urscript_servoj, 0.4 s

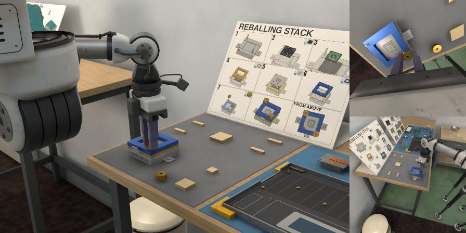R joints -110 96 91 128 -95 -86 -21, 502 270 56, 0 0 -100, 6 -100 0, 24. Torso joints 606. Base. Camera 189 -650 471, 36 87 -34, 92 -40 -5
servoj([-1.9206, 1.6836, 1.5841, 2.2389, -1.6547, -1.4939, -0.3717])
rq_move(199)
set_torso([0.606])
set_base([0.000, 0.000, 0.0000])

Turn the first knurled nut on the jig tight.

servoj([-1.9203, 1.6587, 1.5620, 2.2371, -1.6537, -1.5270, 0.5055])
rq_move(255)
set_torso([0.603])
set_base([0.000, 0.000, -0.0001])
